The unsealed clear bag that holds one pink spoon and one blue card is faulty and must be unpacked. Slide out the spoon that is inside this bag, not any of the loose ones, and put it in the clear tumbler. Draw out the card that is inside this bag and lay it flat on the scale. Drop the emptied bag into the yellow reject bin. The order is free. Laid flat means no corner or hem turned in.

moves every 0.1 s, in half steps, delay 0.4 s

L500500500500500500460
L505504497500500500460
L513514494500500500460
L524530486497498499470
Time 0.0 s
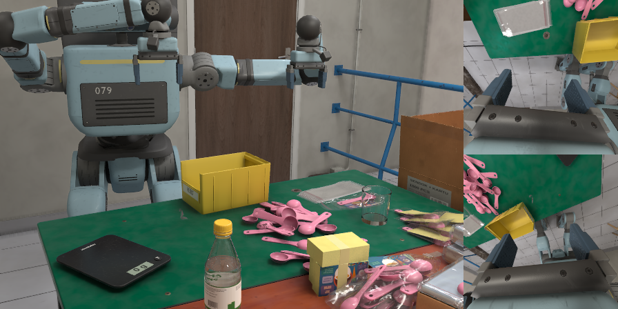C515 R456539568500600500403500477094e358508582 L562551644500600500403500477094e579548733

L538546477497496499500
L550558470497496499500
L556566465497496499500
L558570464497494499500
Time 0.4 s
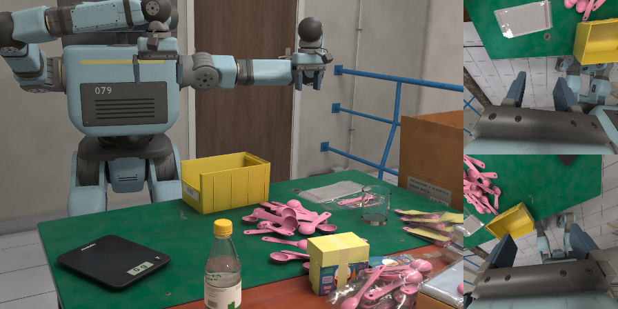C515 R456539569500600500403500477094e358508582 L564554642500600499403500476036e579549733

L561572465496494497500
L563570464495496498500
L560570463495496498500
L560572463496494497500
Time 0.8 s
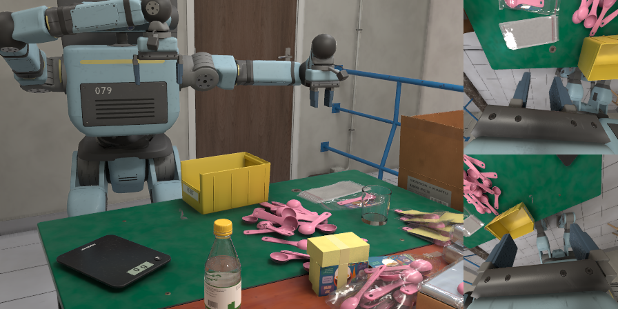C515 R456539569500600500403500477094e358508582 L576569635500600498404500473036e579549732

L560570463496494497500
L562570462496496500500
L562570462496496500500e504466455
L560570463496494497500
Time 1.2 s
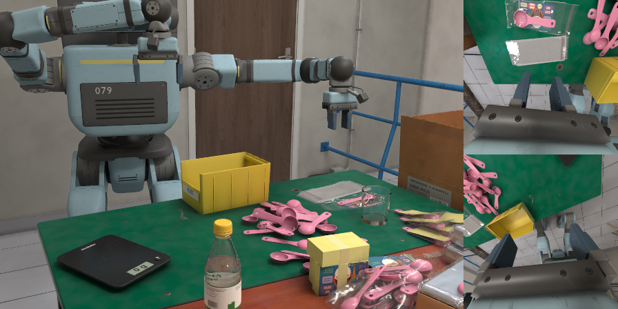C515 R456539569500600500403500477094e358508582 L590585627502600495405500469036e580544729

L559572461496494497500
L558568464495496498500e498462429
L551562468495496498500e494462427
L539544476e494472438
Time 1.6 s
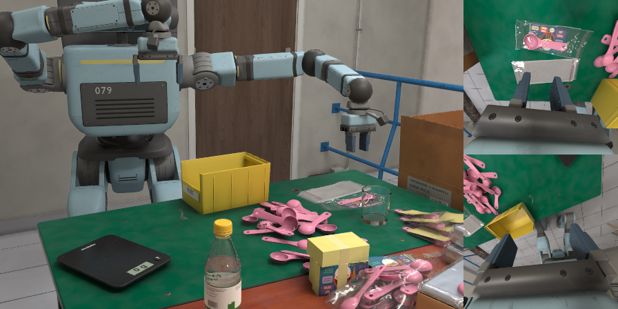C515 R456539569500600500403500477094e358507582 L603600619502600493406500466036e580536719

L525526483497498499500e495484458
L513514491e496490475
L504506496e497490486
L502502499
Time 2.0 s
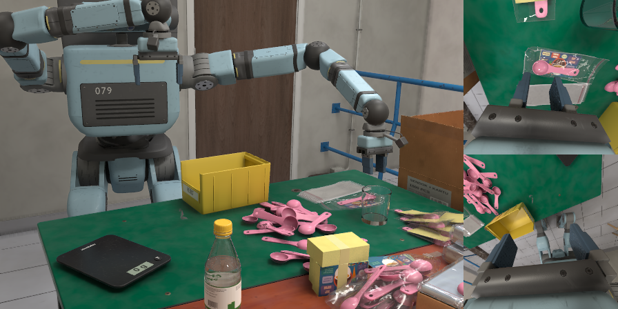C515 R456539568500600500403500477094e358508582 L614614613504600491407500463036e580529703

hold
L500500500
hold
hold
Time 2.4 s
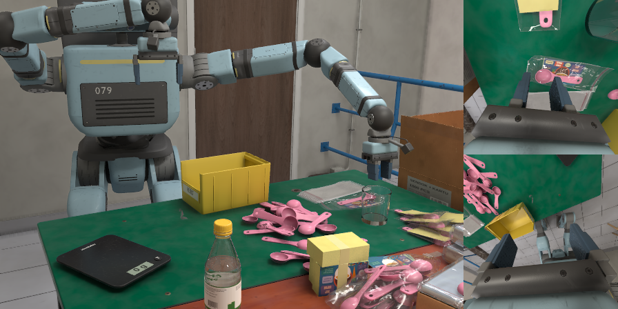C515 R456539568500600500403500477094e358507582 L616615611504599490407500463036e579527700

L505506497
L513518496
L524538495e495504464
L536554491e490502440
L533556490e490508436
L517550494e493512450
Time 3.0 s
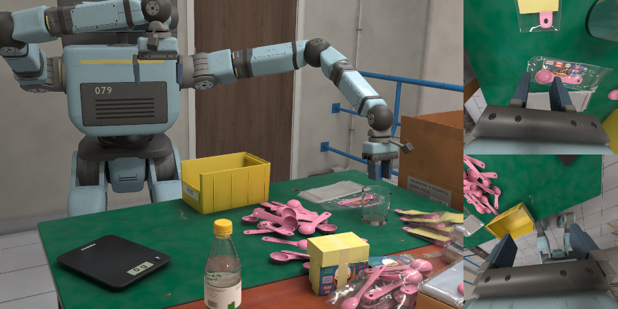C515 R456539569500600500403500477094e358507582 L617616611504599490407500463036e579528698

L506542499e490502458
L502532499e486490454
L500520500e487488466
L500508500e494494483
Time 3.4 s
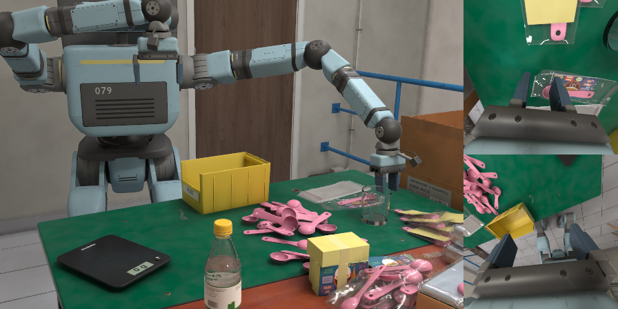C515 R456539568500600500403500477094e358508582 L623628609504599490407500463036e577529686

Le498498496
L500500500
hold
hold
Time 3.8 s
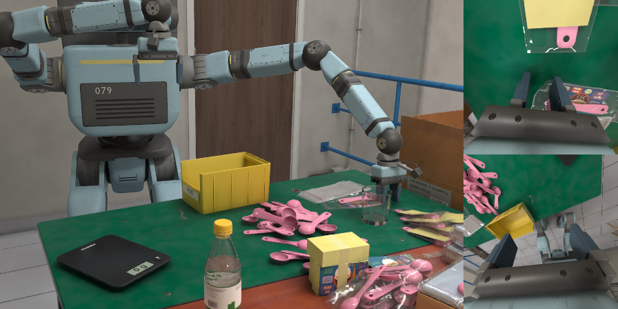C515 R456539568500600500403500477094e358508582 L624634609504599490407500463036e575528679

hold
hold
L500500500500500500464
hold
